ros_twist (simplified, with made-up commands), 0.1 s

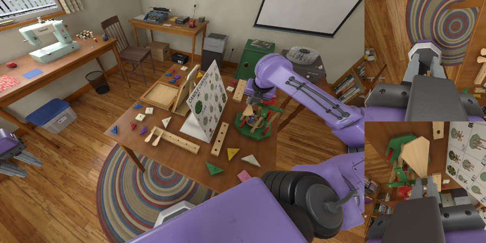R 385 -477 1026, 24 -32 -92, 75 66 -3, 11. L 400 329 1051, 0 0 -100, 50 -87 0, 27. Base. Camera 107 -29 1427, 57 -24 -79, -39 -92 0

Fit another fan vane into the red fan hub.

right_twist: {linear: {x: -0.010, y: -0.224, z: 0.023}, angular: {x: 0.00, y: 0.00, z: 0.00}}
right_gripper: {position: 0.007}
left_twist: {linear: {x: 0.000, y: 0.000, z: 0.000}, angular: {x: 0.00, y: 0.00, z: 0.00}}
left_gripper: {position: 0.027}
cmd_vel: {linear: {x: 0.000, y: 0.000}, angular: {z: 0.00}}
